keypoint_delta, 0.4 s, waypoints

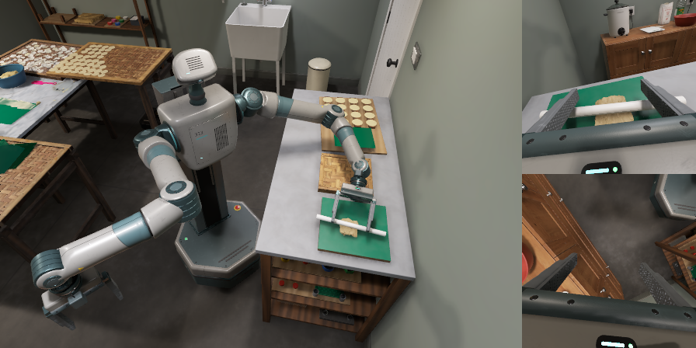R -501 921 331, 0 100 0, 79 0 61, 128. L 345 1038 703, -30 31 -90, -95 0 32, 128. Base. Camera 1971, -1 72 69, 100 1 0

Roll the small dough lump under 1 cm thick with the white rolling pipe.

R500500500 L501519502503500498495500500 B500500500
